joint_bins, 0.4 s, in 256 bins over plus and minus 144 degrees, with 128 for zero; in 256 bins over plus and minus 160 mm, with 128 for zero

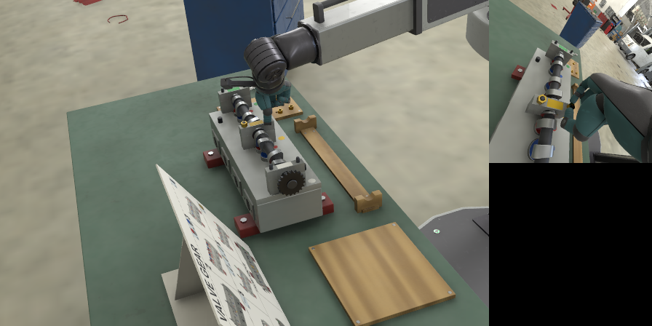R joints -9 87 210 -33 -105 116, 705 -6 147, 0 0 -100, -36 -93 0, 0, tips 18 35 104, 18 61 105, 7 33 70, -8 29 64, -18 31 56. Torso joints 711. Base. Camera 1052 1185 850, -19 -81 -55, -95 30 -12

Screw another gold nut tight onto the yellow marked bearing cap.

129 128 58 126 153 94 10 128 125 128 127 131 129 128 128 128 128 128 128 128 128 128 128 128 128 128
